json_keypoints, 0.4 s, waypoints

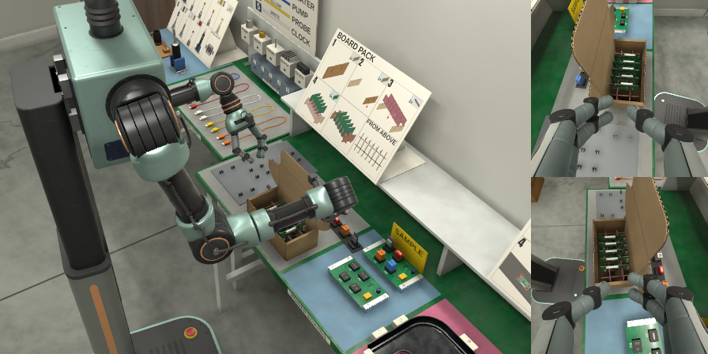R 474 -123 197, 0 60 -80, 99 12 9, 22, tips 0 -20 145, 12 19 146, -12 19 146. L 420 153 198, 22 -55 -80, -96 -25 -9, 16, tips 0 17 145, 12 -16 146, -12 -16 146. Base. Camera -51 -1138 1341, 27 69 -67, 93 -37 0
{"right": {"points": [474.3, -195.2, 293.3, 453.3, -125.9, 195.4, 494.5, -120.9, 199.0], "thumb": [0.0, -20.1, 145.2], "index": [11.5, 18.7, 146.4], "middle": [-11.5, 18.7, 146.4]}, "left": {"points": [393.5, 219.2, 294.0, 402.8, 148.1, 196.2, 437.4, 157.1, 199.5], "thumb": [0.0, 17.4, 145.3], "index": [11.5, -15.6, 146.4], "middle": [-11.5, -15.5, 146.5]}, "base": [0.0, 0.0, 0.000]}

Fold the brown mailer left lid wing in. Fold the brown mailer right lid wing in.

{"right": {"points": [530.5, -191.6, 265.4, 508.6, -123.1, 167.1, 549.9, -118.0, 170.3], "thumb": [0.0, -19.5, 145.1], "index": [11.5, 18.1, 146.4], "middle": [-11.5, 18.1, 146.4]}, "left": {"points": [450.3, 227.9, 263.4, 454.8, 155.5, 165.5, 495.6, 165.9, 168.8], "thumb": [0.0, 20.1, 145.3], "index": [11.5, -19.2, 146.5], "middle": [-11.5, -18.9, 146.5]}}
